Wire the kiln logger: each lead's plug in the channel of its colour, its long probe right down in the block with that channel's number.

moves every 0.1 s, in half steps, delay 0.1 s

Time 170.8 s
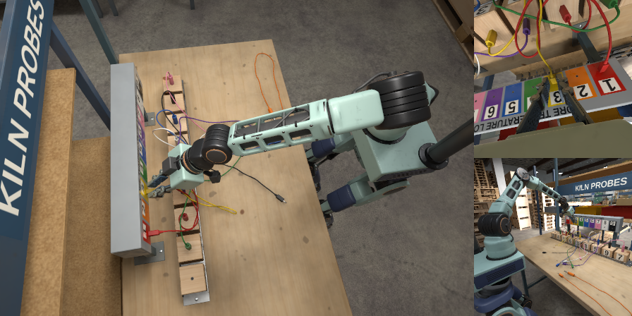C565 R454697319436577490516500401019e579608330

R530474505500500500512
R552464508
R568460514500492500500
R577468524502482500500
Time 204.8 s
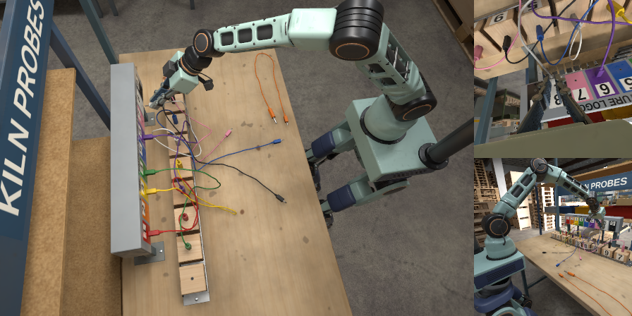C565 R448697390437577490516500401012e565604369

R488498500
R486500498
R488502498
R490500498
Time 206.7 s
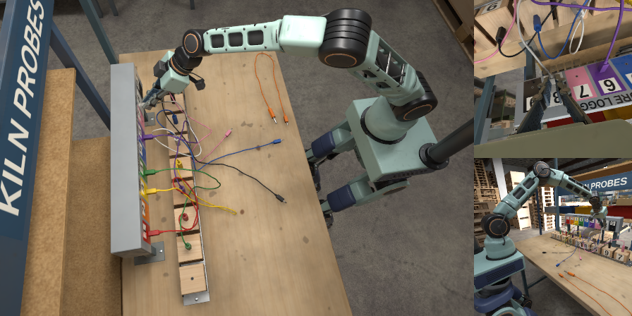C565 R442697390437577490516500401012e561609368

hold
hold
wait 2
R504498502500500500510
R506498502500500500505
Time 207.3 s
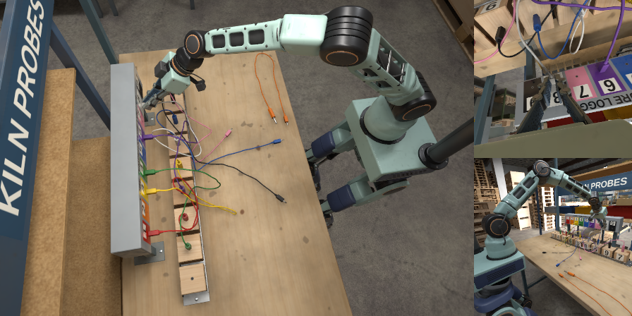C565 R442697390436577490516500401012e562608368

R506496502500498500513
R510490502
R520480503500500500509
R540466505
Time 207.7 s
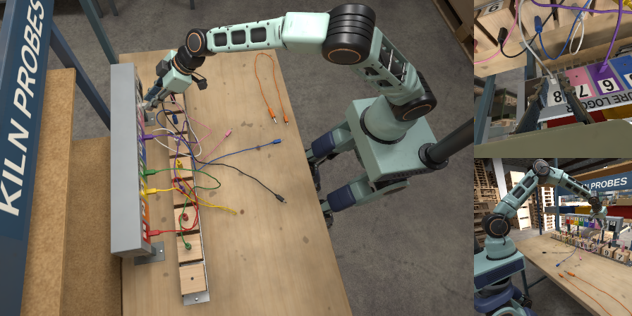C565 R444696390436577490516500401025e563607368

R560462508500498500500
R572464510500488498500
R572474512502476494500
R560486508502458490500
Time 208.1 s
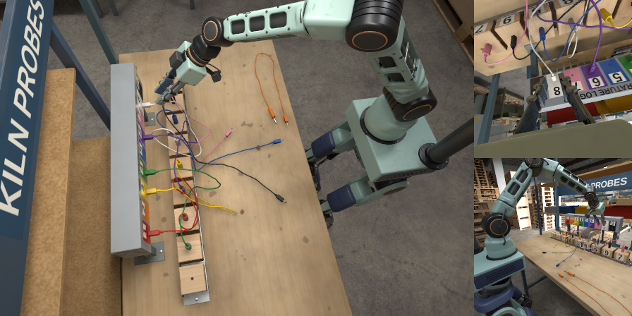C565 R456688392437576488519500402030e573597370

R548496507504444488500
R536504505506434486500
R528508501508426486500
R524510499510424488500
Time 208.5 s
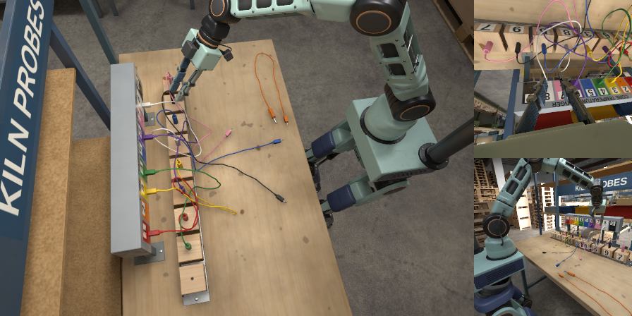C565 R467686393451582469555501416030e573596378

R524510499512424490500e447554530
R524508497512426492500
R524508495512424494500
R524508495514424496500
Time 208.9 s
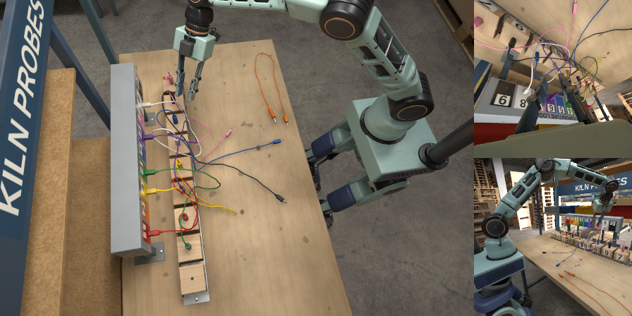C565 R472688393480588457591501459030e563607385

R524508495514426498500
R524508493514426500500
R524510493514426502500
R526508491512426504500
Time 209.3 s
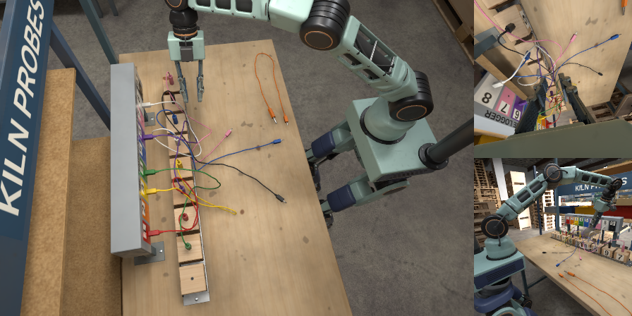C565 R477690392506593463599500516030e555617387

R528508491512426506500
R526506493512426508500
R526506491508426508500
R526510491504424504500
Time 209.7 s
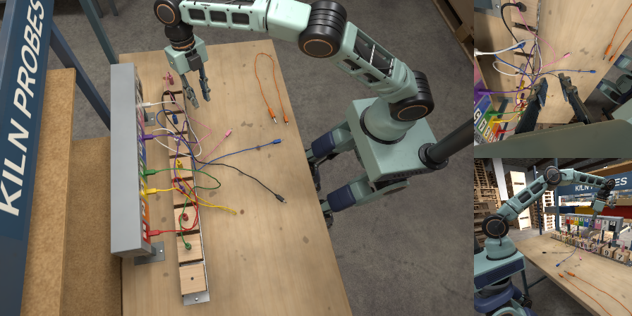C565 R483692390518596479575500566030e555617382

R522510491500426498500
R520512489498426490500
R518514487496428484500
R518514487497428478500
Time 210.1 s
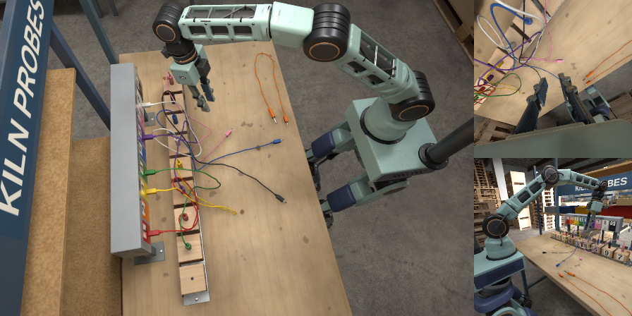C565 R488693389525596491535500594030e555616378

R518514487499428476500
R518516483503428476500
R518516483507428478500
R520514483511428478500
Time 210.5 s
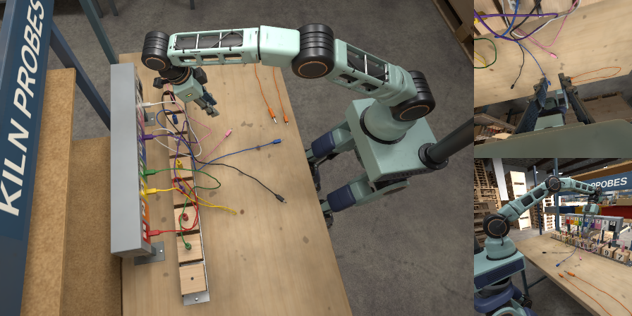C565 R492697386541591508480500598030e550625372

R520514483513430480500
R518522485514436484500e522480433
R516534488512444488500
R512552492510458492500
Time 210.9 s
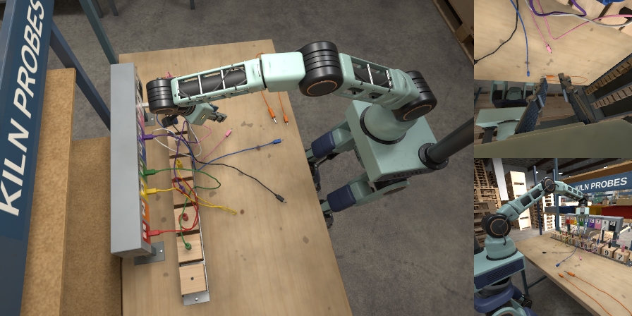C565 R496701382541581542429500570030e552623359

R508570494508472494500
R504588498
R502596498500498500500
R500590500
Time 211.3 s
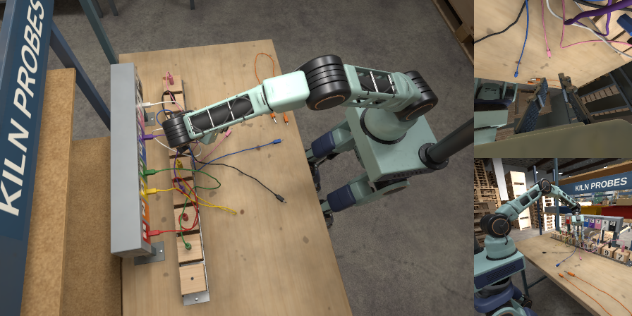C565 R498715380534576555415500553030e553626352

R500576500
R500554500
R500534500
R500516498
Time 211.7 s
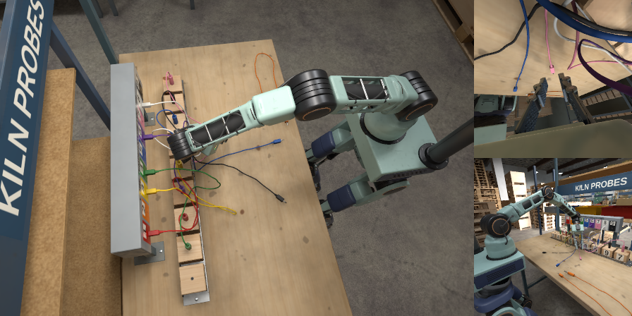C565 R498732381534576555415500553030e549634351

hold
hold
hold
hold
R506508512500502500500
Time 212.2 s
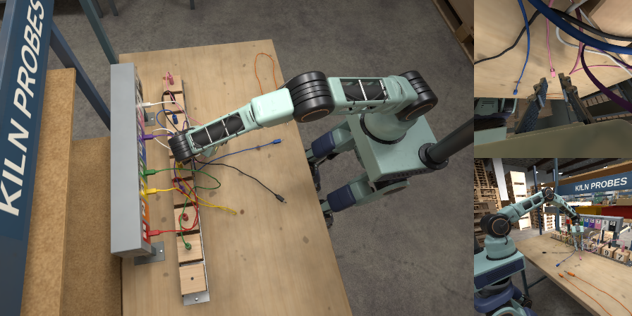C565 R498734380534577555415500553030e549635351

R513518524500506500500
R519530533500510500500
R521538537500512500500
R515538530500508500500
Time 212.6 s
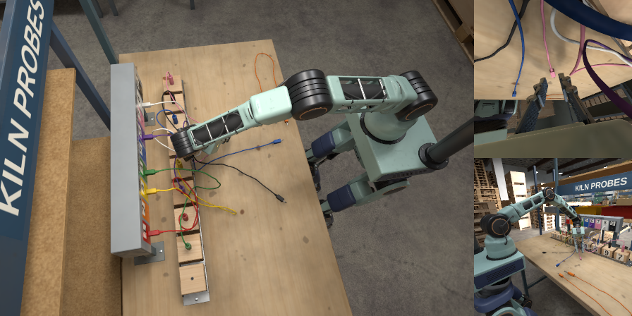C565 R500738385536577553417500556030e548636353

R508532516
R504524504
R502514502
R500506500
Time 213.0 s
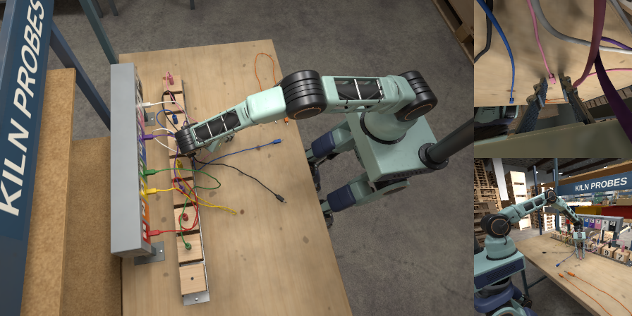C565 R503745389538577552420500559030e546639355

hold
hold
R500506500500500500490
R500506500500500500490
R500506500500500500490
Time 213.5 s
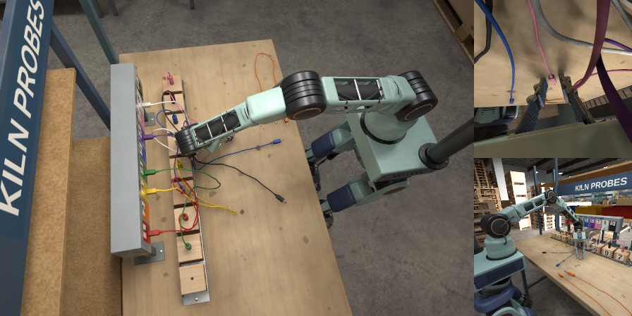C565 R503745389538576552420500560028e546639355

R498506502500500500476
hold
R500504500
hold
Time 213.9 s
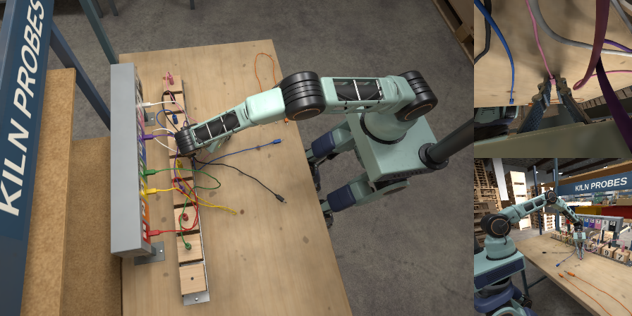C565 R503745389539576552420500560012e546640355

hold
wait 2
R500490500
R500472500
R500442500
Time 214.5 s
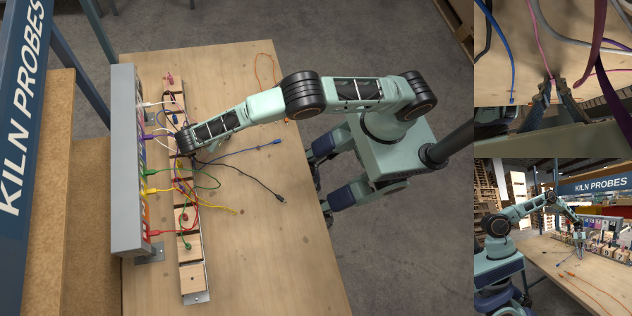C565 R503744389538576552420500560012e546639355

R500420500
R500400500
R500390500500500500500
R498386500500498500500
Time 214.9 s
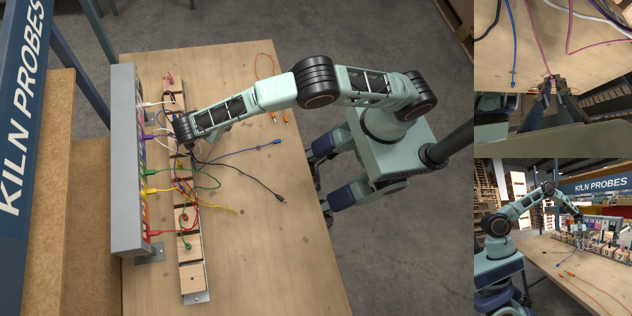C565 R503729389538577552420500559012e550629356

R498390500500494498500
R496404496500482498500
R490414492502466500500
R484428490502448500500
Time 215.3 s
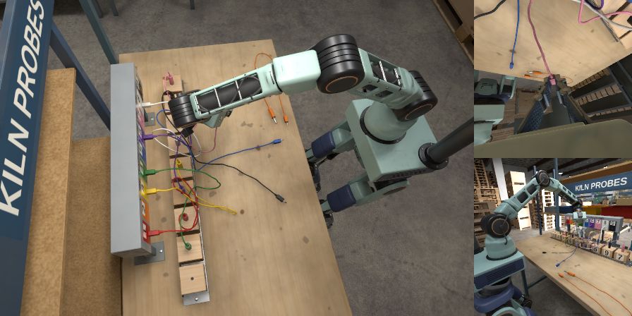C565 R502703388532577555414500551012e558615357

R480440489502432500500
R478450489500426500500
R476450487500422500500
R476450491500422500500
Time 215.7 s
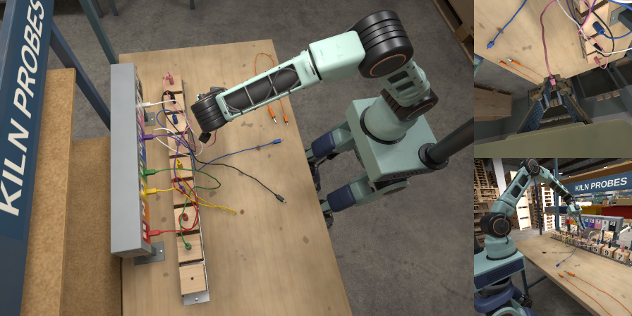C565 R498690386501577564400500502012e572600355

R478454491500422500500
R476462491500422500500
R474474491500422500500
R472492491500420498500
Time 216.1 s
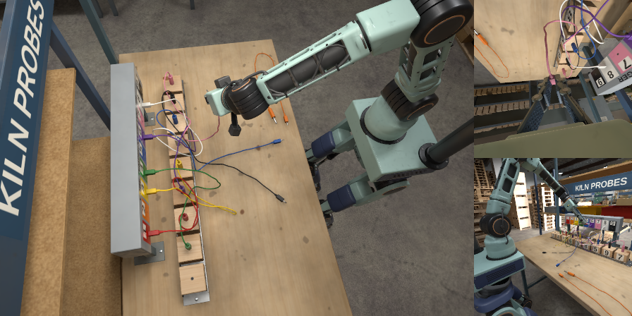C565 R492681384465576554416500445012e590587362

R470510493500422498500
R466526493498422500500
R466534491498424500500
R470528493498438500500
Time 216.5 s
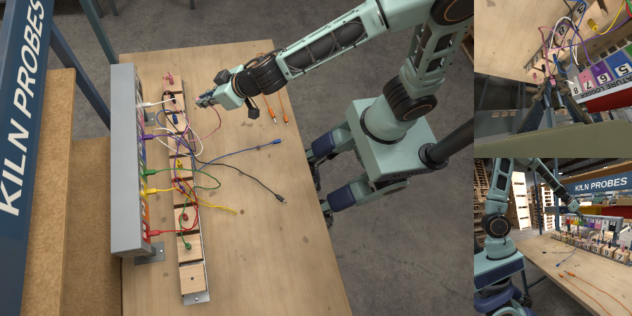C565 R486684382441577526461501408012e599582371

R474522497498456500500
R476520499498464500500
R474520497500466500500
R454524493500464500500
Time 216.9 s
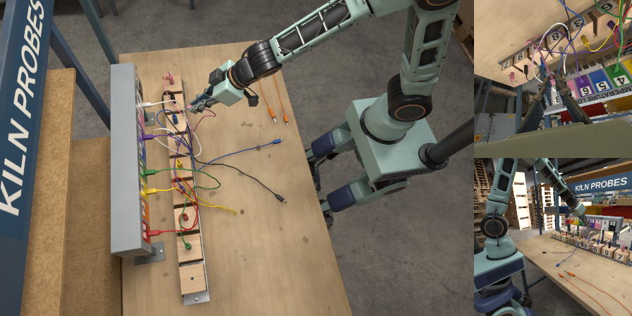C565 R481689381436577506491500400012e596583381

R428532488498464502500e433552606
R410532487498476502500e425566592
R408524487500488502500e424568562
R418516487e435560534
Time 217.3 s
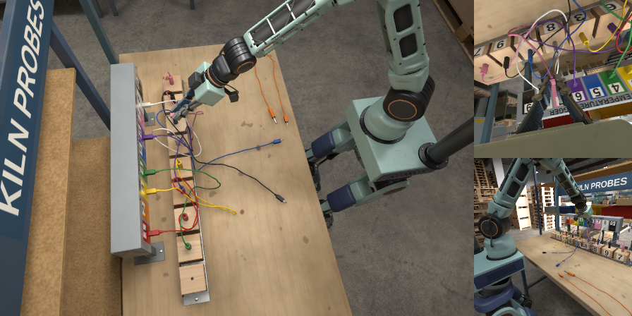C565 R464695378437577490515500401012e583593400

R436510492
R458506493
R476502497
R488500498
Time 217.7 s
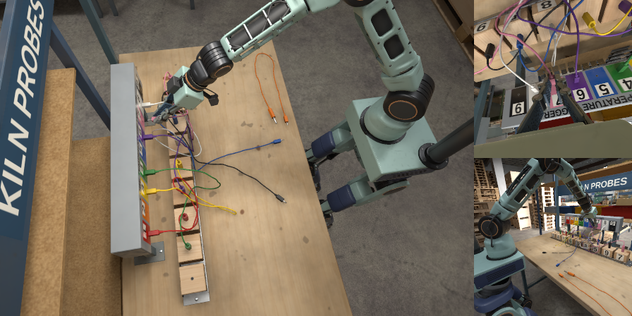C565 R452697376437577490516500401012e572604405

R496500500
hold
hold
hold
R498500498
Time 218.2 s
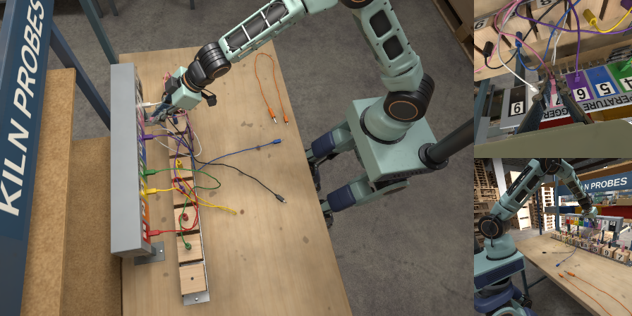C565 R451697376436576490516500401012e571604405

R496500498
R494500498
R492502498
R490502496
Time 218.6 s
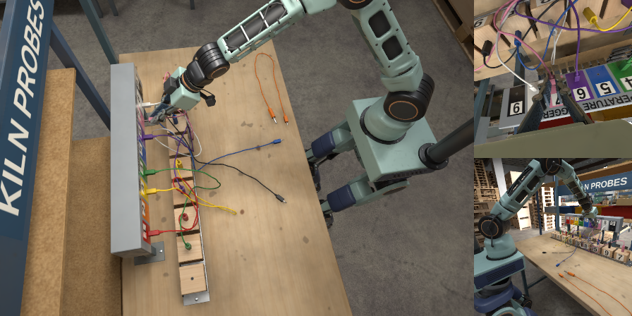C565 R450697376436577490516500401012e571605405

R488500496
R488498498
R490498498
hold
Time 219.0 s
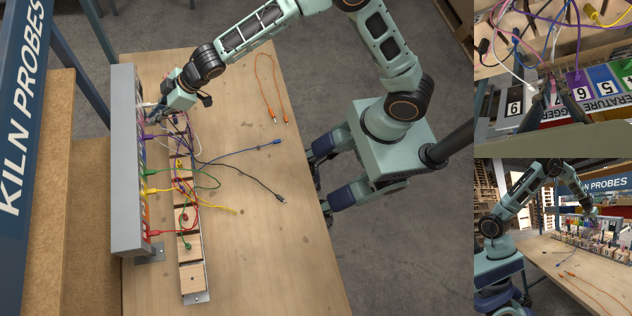C565 R448697376437577490516500401012e569607405

R496498500498500502500
hold
hold
R482500497
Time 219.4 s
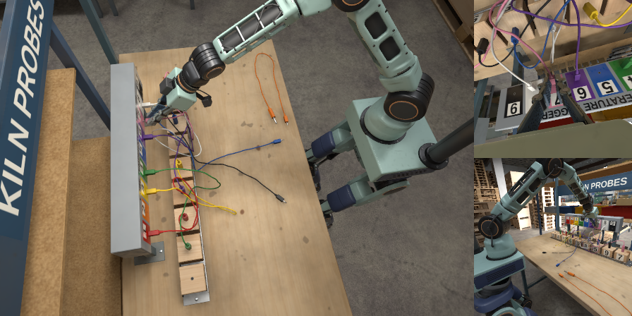C565 R447697376437577490516500401012e568607405

R468504495
R468504495
R470504495
hold
